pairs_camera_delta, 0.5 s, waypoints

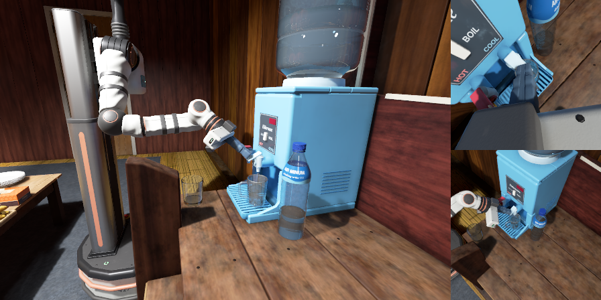R 68 12 653, 75 65 -11, -35 25 -90, 0. Camera 982, 1 -96 -27

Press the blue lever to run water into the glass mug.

position x=+1 y=+7 z=+2 rotation rx=+0.6 ry=-0.3 rz=+0.8 grip=+1
